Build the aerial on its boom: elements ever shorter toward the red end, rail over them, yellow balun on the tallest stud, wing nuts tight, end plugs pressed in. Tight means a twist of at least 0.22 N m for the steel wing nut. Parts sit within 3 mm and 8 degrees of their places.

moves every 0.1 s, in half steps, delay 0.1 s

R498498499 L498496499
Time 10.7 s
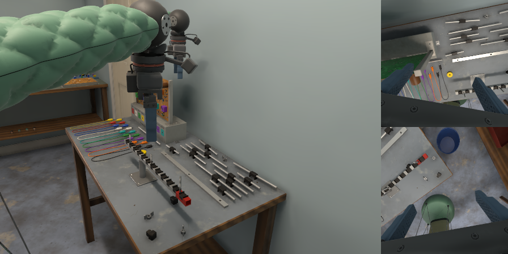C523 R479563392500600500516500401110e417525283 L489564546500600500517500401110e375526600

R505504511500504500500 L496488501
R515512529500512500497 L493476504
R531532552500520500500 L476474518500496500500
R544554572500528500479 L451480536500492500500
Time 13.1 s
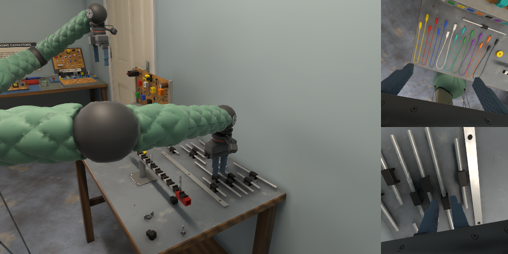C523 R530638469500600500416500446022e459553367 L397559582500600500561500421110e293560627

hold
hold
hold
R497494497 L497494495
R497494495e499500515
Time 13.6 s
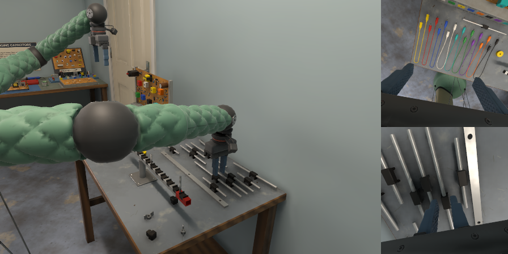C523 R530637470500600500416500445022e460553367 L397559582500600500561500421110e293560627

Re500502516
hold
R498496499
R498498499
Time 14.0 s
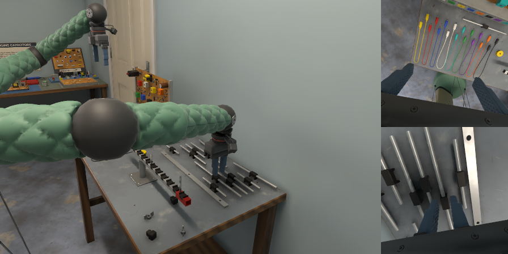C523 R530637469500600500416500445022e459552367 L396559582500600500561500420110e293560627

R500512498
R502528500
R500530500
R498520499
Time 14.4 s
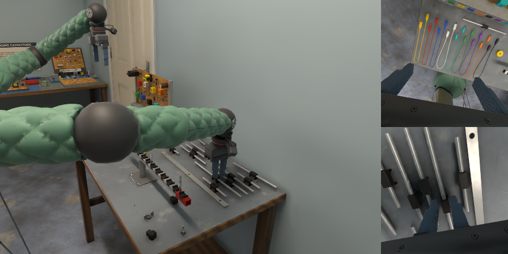C523 R530641469500600500416500445022e460554368 L396559582500600500561500420110e293560627

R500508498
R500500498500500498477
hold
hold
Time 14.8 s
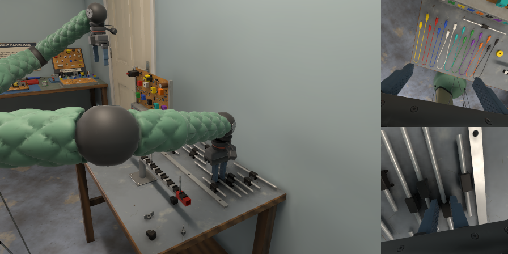C523 R530644470500600500416500445015e460555368 L396559582500600500561500420110e293560627

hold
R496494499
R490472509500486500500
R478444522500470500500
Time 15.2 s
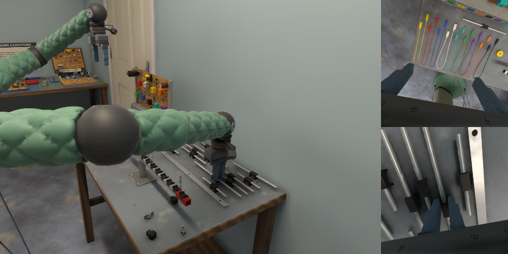C523 R530643470500600500417500444015e460555368 L397559582500600500561500420110e293560627

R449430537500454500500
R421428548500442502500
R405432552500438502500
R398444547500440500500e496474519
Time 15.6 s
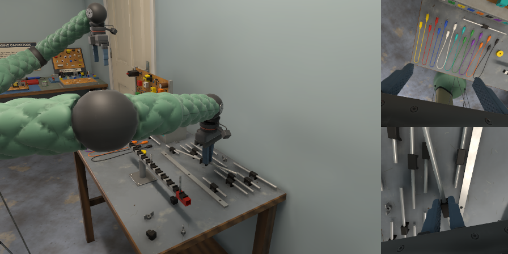C523 R517629479500600500443500418015e459548369 L396559582500600500561500420110e293560627

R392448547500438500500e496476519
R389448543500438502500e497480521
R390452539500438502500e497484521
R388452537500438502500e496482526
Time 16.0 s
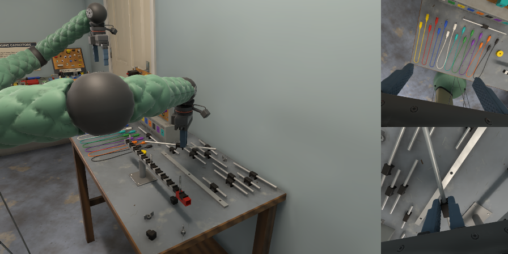C523 R494618490501600500487500401015e458540369 L396559582500600500561500420110e293559627

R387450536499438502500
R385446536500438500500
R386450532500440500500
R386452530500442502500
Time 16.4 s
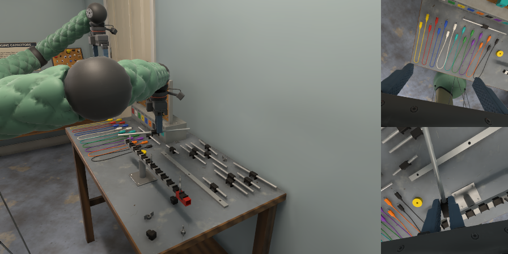C523 R469607498501600500534500406015e456534372 L396559582500600500561500420110e294560627

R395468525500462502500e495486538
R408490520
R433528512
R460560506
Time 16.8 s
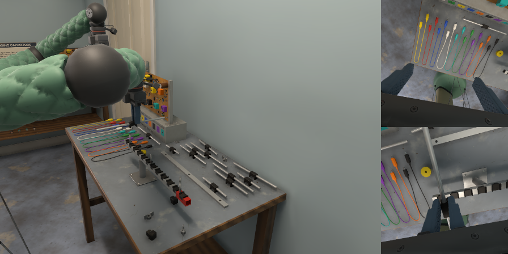C523 R448603504501600500554500416015e455530378 L396559582500600500561500420110e294559627

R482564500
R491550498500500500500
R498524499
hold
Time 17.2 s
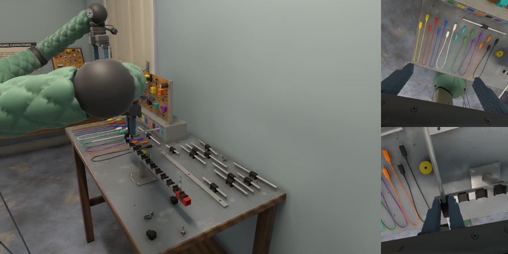C523 R444616505500600500554500416015e457537381 L397559582500600500561500420110e294559627

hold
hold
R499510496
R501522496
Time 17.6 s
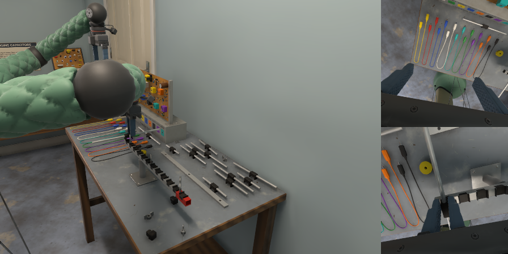C523 R444616505500600500554500416015e457537381 L396559582500600500561500420110e294559627

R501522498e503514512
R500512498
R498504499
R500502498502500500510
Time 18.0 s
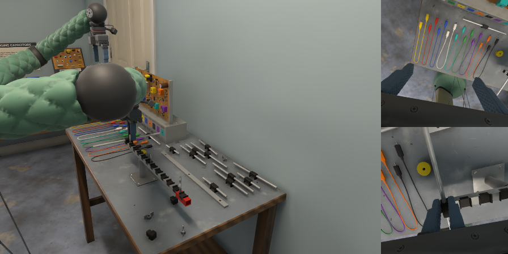C523 R445621505500600500554500416015e457538381 L396559582500600500561500420110e294559627

R500500498502500500508
hold
hold
R498492499
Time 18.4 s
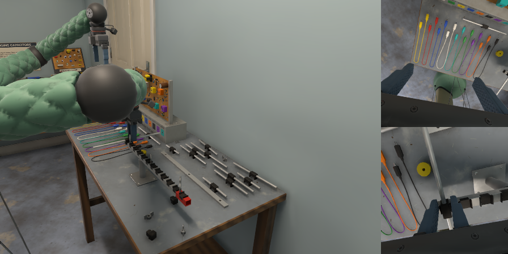C523 R445621505500600500554500416023e457539381 L397559582500600500561500420110e294559627

R500476498500502500500
R506460499500508500500
R532464503500522500500
R562478508500536500500
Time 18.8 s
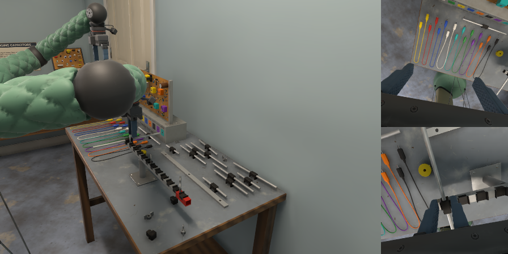C523 R446616505500600500550500413023e457537381 L396559582500600500561500420110e294559627

R589494511500548500500
R607508515500556500500e500514527 L500496498
R609518515500558498500e501520537
R607520515500558498500e501528539
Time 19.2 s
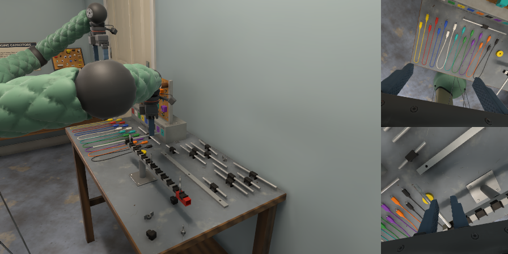C523 R470617508500600500509500400023e457538384 L397559582500600500561500420110e294559627

R606524513500558498500e501532545
R609528515501560498500e500536551
R609532517501560498500e498540560
R604532514502558500500e497542564
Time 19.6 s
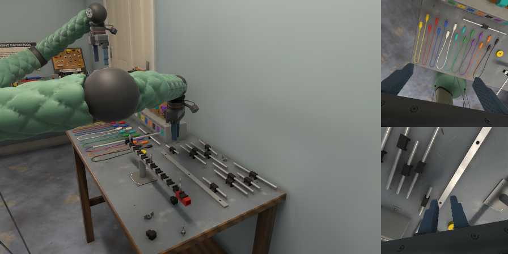C523 R491623511500600500470500405023e457542390 L396559582500600500561500420110e294559627

R605536516502560500500e495552573
R600536515500556498500
R592536513500552498500
R579534512501548498500
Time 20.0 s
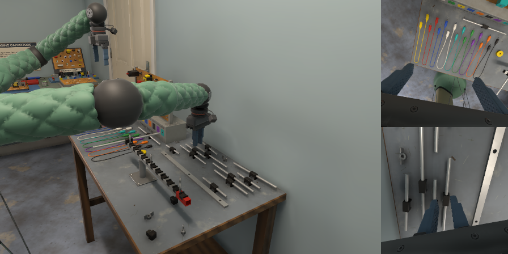C523 R514631515499600499432499427023e456550402 L396559582500600500561500420110e294559627

R555530507501536498500
R532520503500522498500
R512510499500510498500
hold
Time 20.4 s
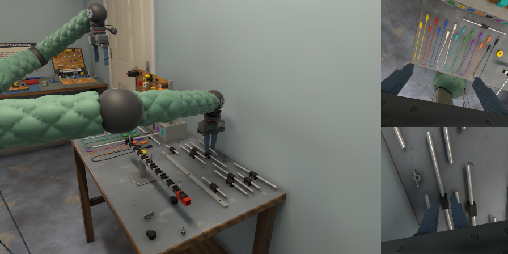C523 R525637516499600500417499445023e454558412 L397559582500600500561500420110e294559627

hold
hold
hold
R498498499
R498498499
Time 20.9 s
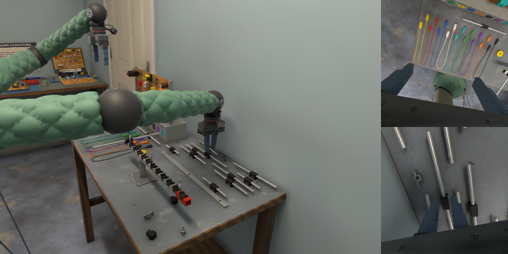C523 R525637516500600500417500445023e454559413 L396559582500600500561500420110e294559627

hold
R498496499
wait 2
R499514496500502500500
R499528496
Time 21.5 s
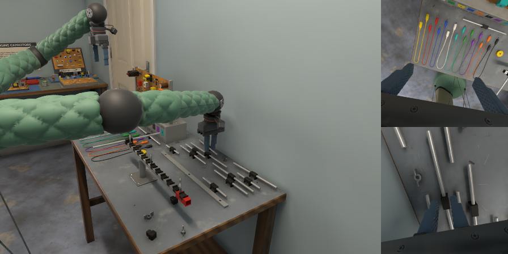C523 R525638517500600500417500445023e454559413 L396559582500600500561500420110e294559627

R500528498
R500518498
hold
R497498497501502498477
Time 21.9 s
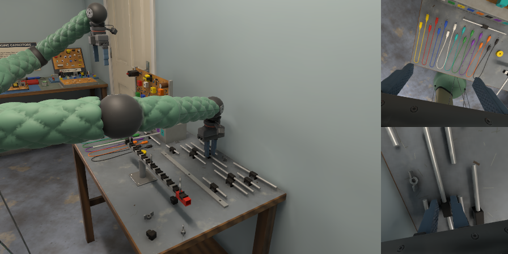C523 R525644517500600500416499445023e454563414 L397559582500600500561500420110e294559627

hold
R499496496500500500500
hold
R498494499500496500500
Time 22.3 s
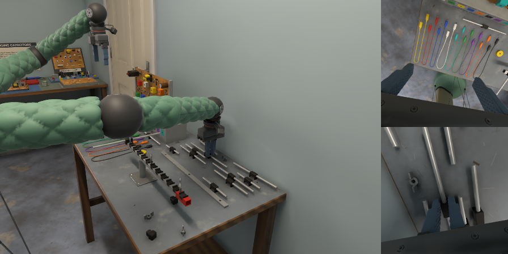C523 R525644517500600500416500446015e454563414 L396559582500600500561500420110e294559627

R495470495500486500500
R489444488500472500500
R474428469500458500500
R455426449500448500500
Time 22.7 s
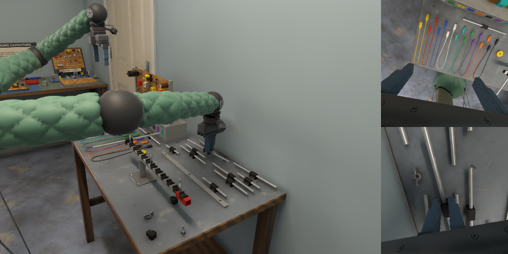C523 R524637515500600500425500434015e455559411 L397559582500600500561500420110e294559627

R438430439500444500500
R419440439500442502500e510456421
R407452448499440502500
R400460460499442502500
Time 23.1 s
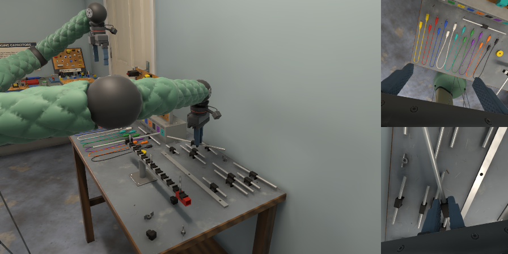C523 R509623503501600500459501409015e458546390 L396558581500600500561500420110e294559627

R394466468499442502500
R391470473500442502500
R386474478500440502500e499488471
R387480484499440502500e499490486
